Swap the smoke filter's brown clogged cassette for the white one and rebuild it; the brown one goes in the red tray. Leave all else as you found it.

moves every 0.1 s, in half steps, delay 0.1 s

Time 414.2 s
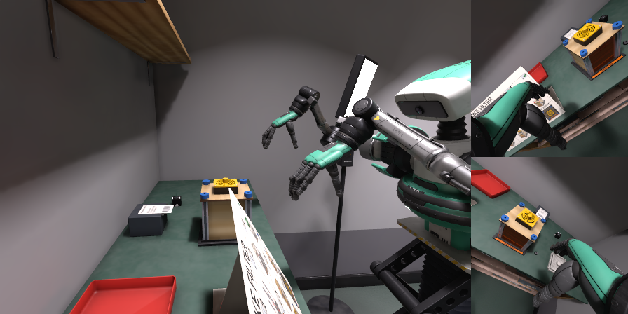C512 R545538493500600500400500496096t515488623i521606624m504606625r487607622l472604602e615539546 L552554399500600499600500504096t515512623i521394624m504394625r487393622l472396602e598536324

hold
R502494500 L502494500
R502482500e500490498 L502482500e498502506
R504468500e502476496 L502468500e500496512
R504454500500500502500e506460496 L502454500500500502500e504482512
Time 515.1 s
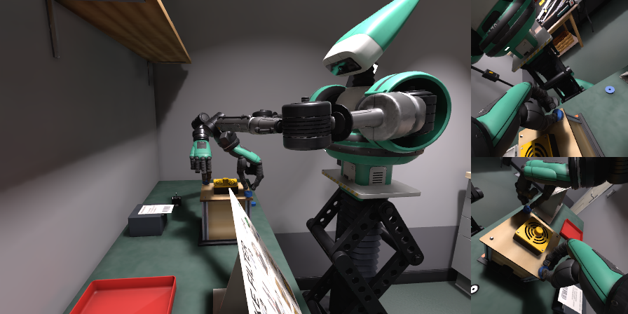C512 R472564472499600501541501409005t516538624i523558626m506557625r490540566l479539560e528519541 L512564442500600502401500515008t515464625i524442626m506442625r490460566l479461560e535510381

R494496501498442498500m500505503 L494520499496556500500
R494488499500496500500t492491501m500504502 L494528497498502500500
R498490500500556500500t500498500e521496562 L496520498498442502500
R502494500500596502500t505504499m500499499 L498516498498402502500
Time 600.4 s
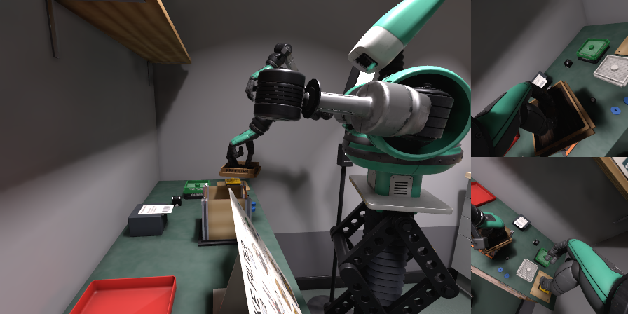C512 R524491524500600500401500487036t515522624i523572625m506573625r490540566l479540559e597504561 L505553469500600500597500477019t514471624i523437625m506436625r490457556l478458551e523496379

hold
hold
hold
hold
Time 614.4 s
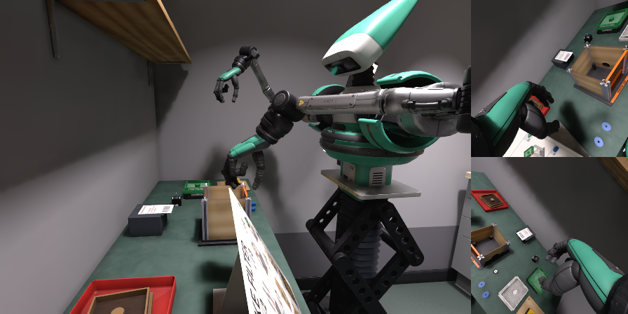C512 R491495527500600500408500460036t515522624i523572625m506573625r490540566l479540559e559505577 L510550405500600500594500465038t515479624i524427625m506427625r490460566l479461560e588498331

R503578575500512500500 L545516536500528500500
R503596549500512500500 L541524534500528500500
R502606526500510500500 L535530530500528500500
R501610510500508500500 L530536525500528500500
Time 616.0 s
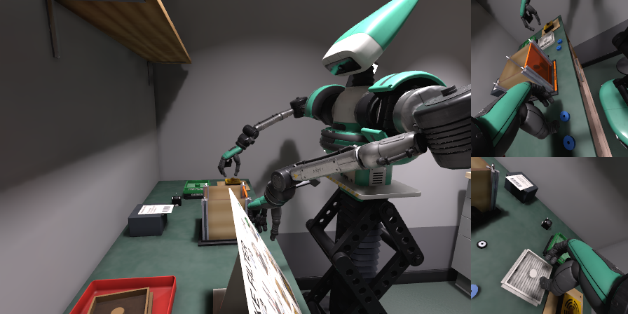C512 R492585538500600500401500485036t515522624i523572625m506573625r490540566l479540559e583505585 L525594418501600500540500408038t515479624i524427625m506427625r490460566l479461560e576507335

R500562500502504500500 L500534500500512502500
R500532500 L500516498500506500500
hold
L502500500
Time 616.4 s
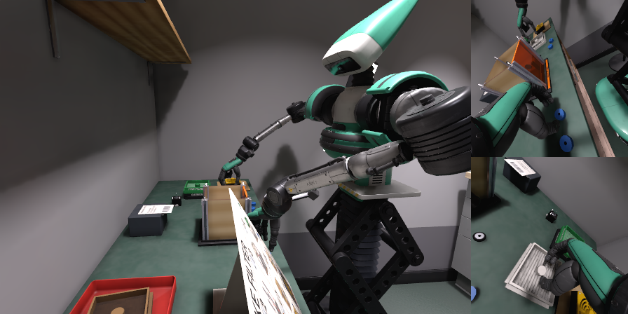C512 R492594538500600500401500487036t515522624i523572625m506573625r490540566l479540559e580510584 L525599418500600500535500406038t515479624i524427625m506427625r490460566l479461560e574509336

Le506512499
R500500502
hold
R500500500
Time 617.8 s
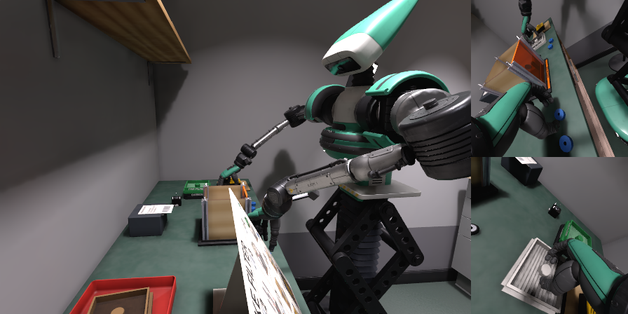C512 R489603540500600500401500487036t515522624i523572625m506573625r490540566l479540559e577515583 L525599418500600500535500406038t515479624i524427625m506427625r490460566l479461560e575510336

hold
R500500500
hold
Rt500505500i500496500m500494500
Rt500510500i500491500m500489500
Rt500510501i500490501m500489500
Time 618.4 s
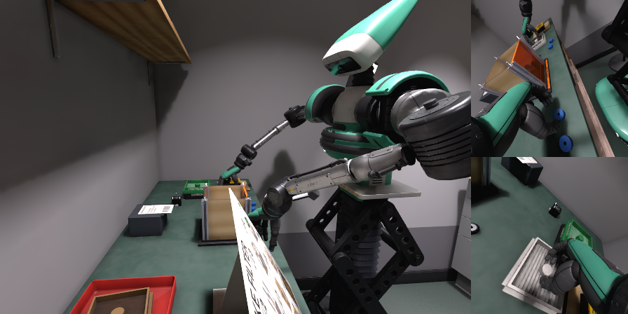C512 R489604540500600500401500487027t515526624i524568625m506567626r490540566l479540559e577515583 L525599418500600500535500406038t515479624i524427625m506427625r490460566l479461560e575510336

Rt500503499i500499500m500499499
Rt501508498i500499499m500497498r500501498l500500499
Rt501514495i499496498m500495497r500500497l500500497
R500490500i499494498m500493497r500500497
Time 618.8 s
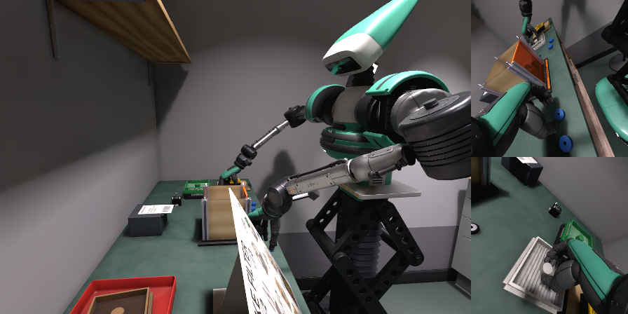C512 R489604540500600500401500487020t516530624i524566625m506565625r490540564l479540558e577515583 L525599418500600500535500406038t515479624i524427625m506427625r490460566l479461560e575510336

R500476500t501513496i499492498m500492497r500500497l501501498
R500452500500502502500r500500497l501501498
R500424498r500500497l501501498
R499404494i499493498r500500497l500500498
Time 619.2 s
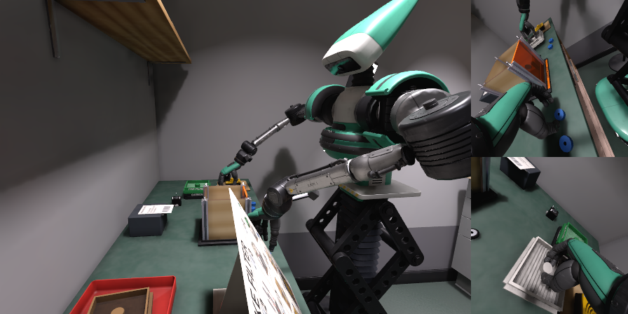C512 R489594540499600500401499488019t516531624i524565625m506564625r490540561l479541555e579511584 L525599418500600500535500406038t515479624i524427625m506427625r490460566l479461560e575510336

R499396486
R498396474r500501497l500500498
R500398462
R499406446500502498500
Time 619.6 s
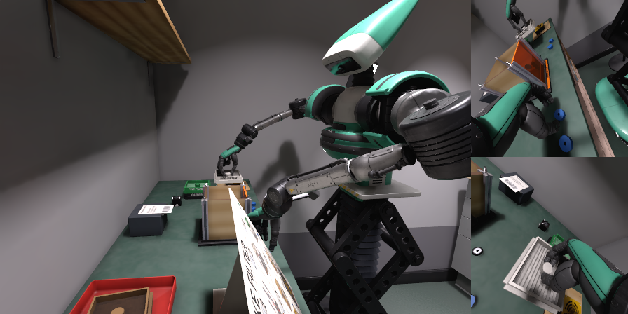C512 R489573535499600500401499488019t516531624i524565625m506564625r490541558l479541552e582505585 L525599418500600500535500406038t515479624i524427625m506427625r490460566l479461560e575510336

R501416432r500501499l500501499
R500432418
R499446407500500500500e437540482
R500460398r500501499l500500499
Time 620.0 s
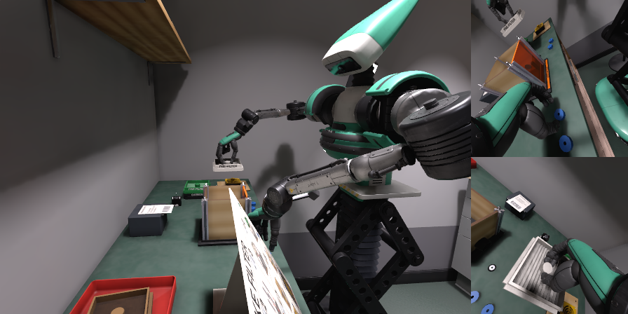C512 R490558518500600500401500489019t516531624i524565625m506564625r490542557l478542552e574510583 L525599418500600500535500406038t515479624i524427625m506427625r490460566l479461560e575510336

R500472394
R500486392500502500500
R501492390
R503498390
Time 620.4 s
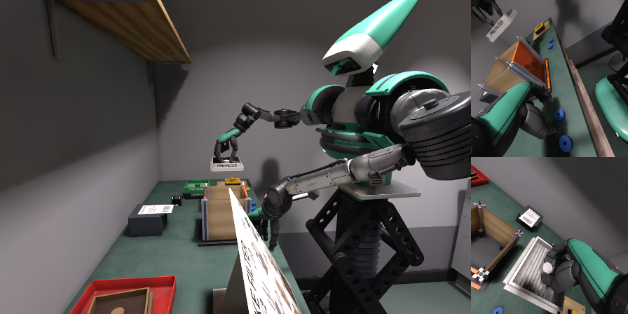C512 R490554496500600500401500490019t516531624i524565625m506564625r490542556l478542551e555521573 L525599418500600500535500406038t515479624i524427625m506427625r490460566l479461560e575510336

R503500390e417534422
R503500390500500502500
R503498390
R502502394
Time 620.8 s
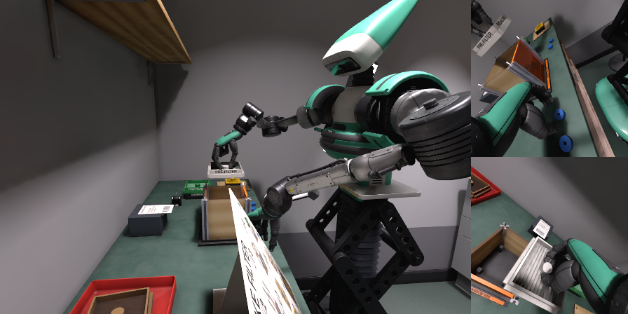C512 R490555473500600500401500490019t516531624i524565625m506564625r490542556l478542551e539528555 L525599418500600500535500406038t515479624i524427625m506427625r490460566l479461560e575510336

R502512400
R501516424
R502514462
R501518492500502502500
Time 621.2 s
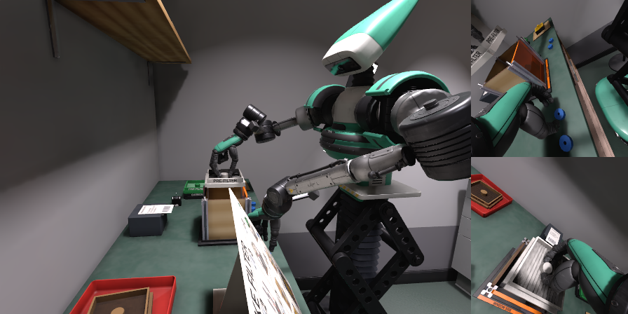C512 R490557457500600500401500490019t516531624i524565625m506564625r490542556l478542551e532531541 L525599417500600500535500406038t515479624i524427625m506427625r490460566l479461560e575510336

R502528502e506506505
R502526502e505504507
R500514502
R500504500
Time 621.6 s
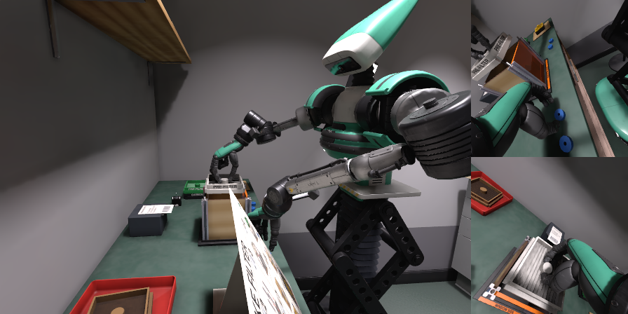C512 R490562457499600500400499491019t516531624i524565625m506564625r490542556l478542551e533532542 L525599418500600500535500406038t515479624i524427625m506427625r490460566l479461560e575510336

hold
hold
L500498500
hold
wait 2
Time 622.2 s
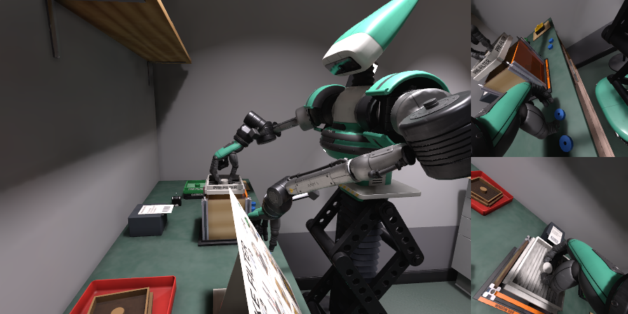C512 R490562457499600500400499491019t516531624i524565625m506564625r490542556l478542551e533533542 L525599418500600500535500406038t515479624i524427625m506427625r490460566l479461560e575510336

R502504500500498498500
R506510503
R506514503
R504512500
R502510500
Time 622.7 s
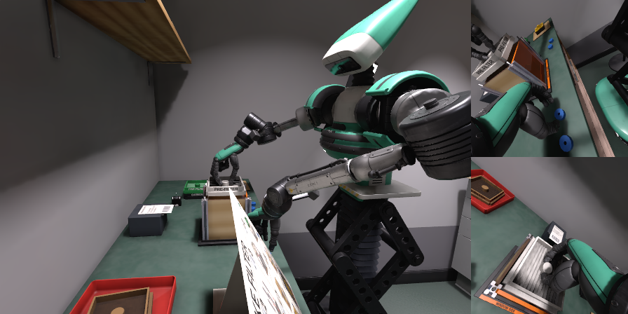C512 R491564457500600500401500490019t516531624i524565625m506564625r490542556l478542551e534534542 L525599418500600500535500406038t515479624i524427625m506427625r490460566l479461560e575510336

R500508500
R500508500 L500500500
R500508500
R500510500
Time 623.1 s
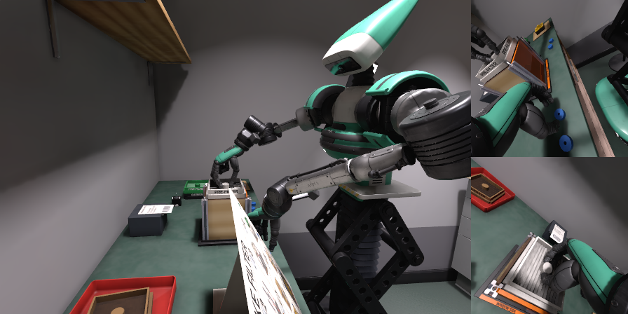C512 R491566457500600500401500490019t516531624i524565625m506564625r490542556l478542551e534534542 L525599418500600500535500406038t515479624i524427625m506427625r490460566l479461560e575510336

R500510500
hold
Rt500513496m500494498r499501500
hold
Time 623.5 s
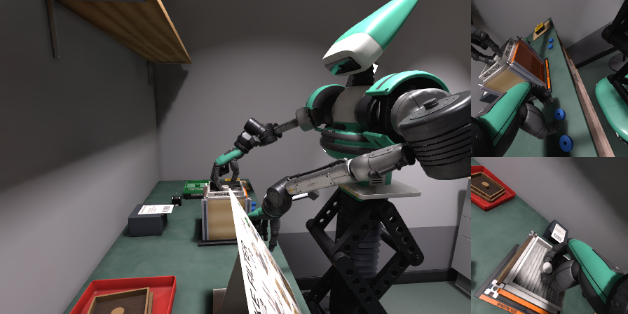C512 R491568457500600500401500490019t516531624i524565625m506564625r490542556l478542551e534535542 L525599418500600500535500406038t515479624i524427625m506427625r490460566l479461560e575510336

hold
hold
R502520500
R502540500
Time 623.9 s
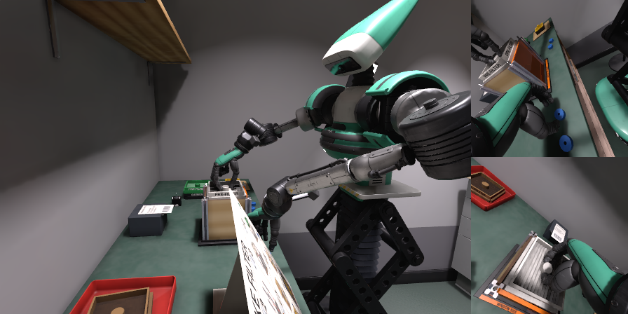C512 R491569457500600500401500490019t515531624i524565625m506565625r490543556l478542551e535535543 L525599418500600500535500406038t515479624i524427625m506427625r490460566l479461560e575510336

R502554500
R500556500
R502560498
R502556498e508514501
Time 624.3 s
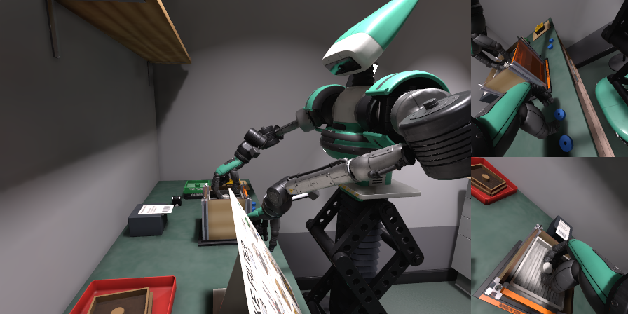C512 R491580457500600501401500490019t515531624i524565625m506565625r490543556l478542551e537540543 L525599418500600500535500406038t515479624i524427625m506427625r490460566l479461560e575510336

R502544498
R500530500
R500516500
hold
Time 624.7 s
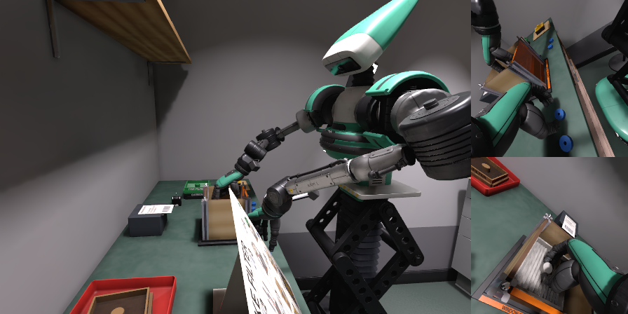C512 R491588457500600500401500490019t515531624i524565625m506565625r490543556l478542551e538542543 L525599418500600500535500406038t515479624i524427625m506427625r490460566l479461560e575510336

hold
hold
hold
Rt501509498i499494499m500495499
Rt500503499i500498499m500498499
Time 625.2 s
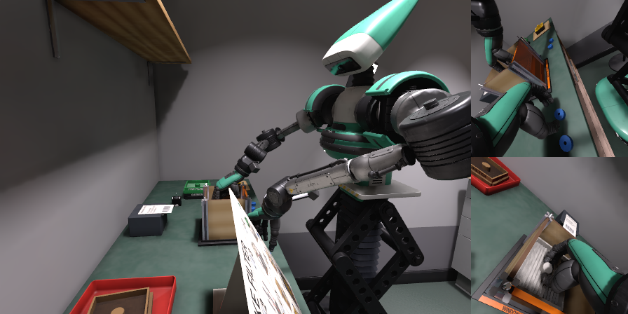C512 R491589457500600500401500490019t515531624i524565625m506565625r490543556l478542551e538542543 L525599418500600500535500406038t515479624i524427625m506427625r490460566l479461560e575510336

Rt500499500i500501500m500501500
Rt500499500
Rt500499500i500502500m500502500
Rt500498500i500503500m500503500
Rt500494500i500505500m500506500r500499501l500499501
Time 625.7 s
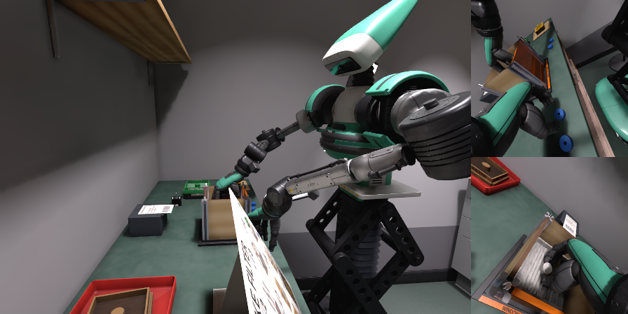C512 R491589457500600500401500490023t515528624i524567625m506567625r490543556l478542551e538542543 L525599418500600500535500406038t515479624i524427625m506427625r490460566l479461560e575510336

Rt500494500r500500503
Rr500499504l501498505
Ri500501500l501499504
R502496500t500499500r501497504
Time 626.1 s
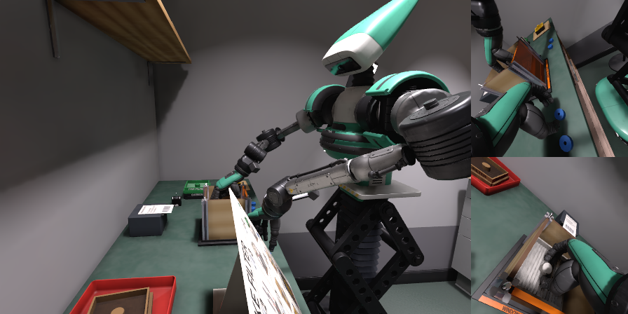C512 R491588457500600500401500490034t515522624i524571625m506572625r490542560l478540554e538542543 L525599418500600500535500406038t515479624i524427625m506427625r490460566l479461560e575510336

R502482500i500501500r500498504l500500502
R500464500r500499505
R498444500l500500502
R500432500
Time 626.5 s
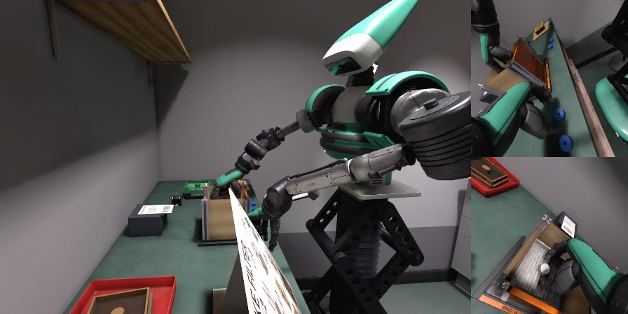C512 R491583457500600500401500490035t515522624i524572625m506572625r490540565l478539557e537540543 L525599418500600500535500406038t515479624i524427625m506427625r490460566l479461560e575510336

R500424500l501500502
R500426500e482470498
R500440500
R498456502l500500501
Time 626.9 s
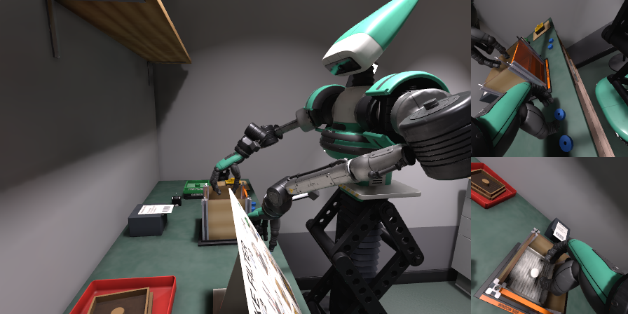C512 R491568457500600500401500490035t515522624i524572625m506572625r490540566l479539559e534534542 L525599418500600500535500406038t515479624i524427625m506427625r490460566l479461560e575510336

R493466513
R485470531
R472480564
R461492591
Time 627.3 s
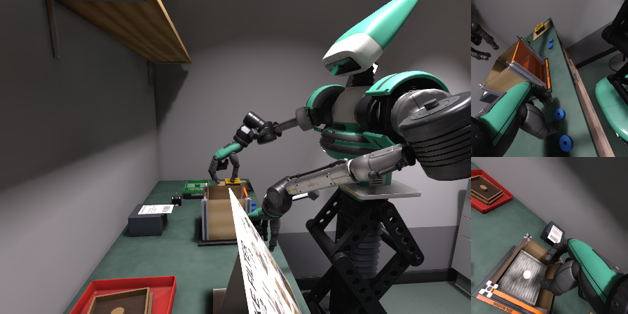C512 R489561461500600500401500490035t515522624i524572625m506572625r490540566l478539559e535532547 L525599417500600500535500406038t515479624i524427625m506427625r490460566l479461560e575510336

R455500608500500498500
R453502610e549472575
R451500608
R454500606
